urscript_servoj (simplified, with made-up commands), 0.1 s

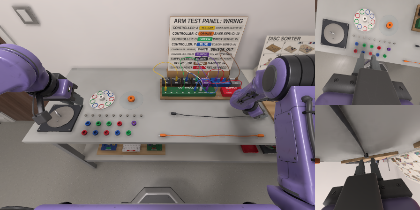R joints 120 6 -16 90 -61 -52 -25, 512 -552 34, 1 -83 -56, 100 1 0, 21. L joints 169 76 35 132 -50 -100 80, 422 290 245, 37 0 -93, 0 -100 0, 21. Torso joints 686. Head 0 52. Camera 126 -1 595, 62 0 -78, 0 -100 0
right: servoj([2.0938, 0.1010, -0.2822, 1.5766, -1.0702, -0.9145, -0.4402])
right: rq_move(199)
left: servoj([2.9569, 1.3341, 0.6057, 2.3108, -0.8669, -1.7527, 1.3972])
left: rq_move(198)
set_torso([0.686])
set_head([-0.0007, 0.9017])

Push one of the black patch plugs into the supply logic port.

right: servoj([2.0464, 0.1044, -0.2874, 1.5487, -1.0835, -0.8952, -0.4220])
